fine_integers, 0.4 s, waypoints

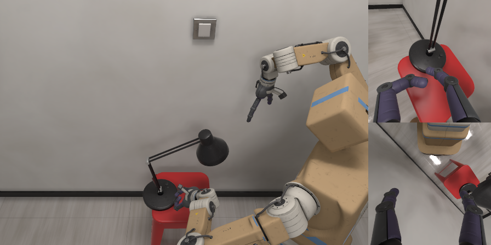R 396 -101 906, 0 0 -100, 0 100 0, 126, tips 0 -74 146, 0 74 147. L 490 285 584, 72 0 -70, 27 -93 27, 0, tips 0 0 146, 0 -11 108. Camera -32 813 1803, 48 -51 -72, -72 -70 2
39638,-10139,90598,5,-31410,33,12610,0,-7438,14612,0,7362,14674,48974,28549,58361,27129,5372,11473,0,0,-12,14587,0,-1130,10824

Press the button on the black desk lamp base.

39661,-10145,90555,3,-31414,17,12610,0,-7436,14613,0,7360,14675,51186,26332,52400,26104,7991,14275,0,0,7,14661,0,-1189,10884
